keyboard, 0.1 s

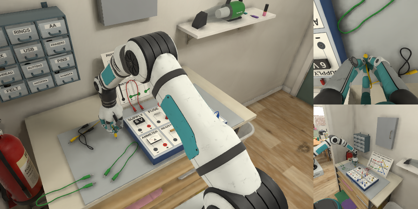R -183 749 734, 3 100 -1, -89 3 45, 2, tips 0 -7 146, 8 -1 146, 5 8 147, -5 9 147, -8 -2 146. Base. Camera 811, 1 63 77, 100 -1 0

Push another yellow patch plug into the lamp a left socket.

> a3 r14 w1 x2
